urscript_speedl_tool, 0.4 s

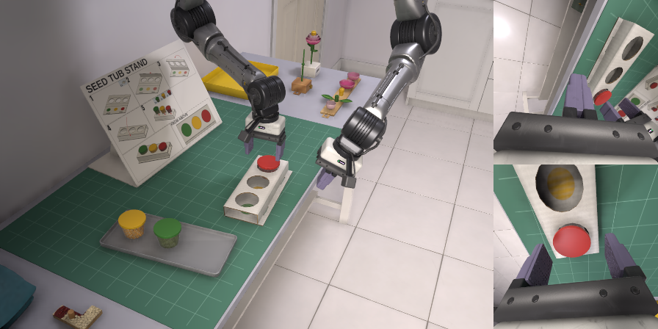R 52 693 1075, 0 100 0, -93 0 37, 76. L 188 678 919, -41 91 9, -89 -42 19, 0. Base. Camera 784, 0 57 82, 100 -1 0

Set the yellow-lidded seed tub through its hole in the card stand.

speedl(in_tool([0.179, 0.112, -0.034, 0.00, 0.00, 0.00]), a=5) # right
rq_move(45) # right
speedl(in_tool([0.000, 0.000, 0.000, 0.00, 0.00, 0.00]), a=5) # left
rq_move(254) # left
set_base([0.000, 0.000, 0.000])
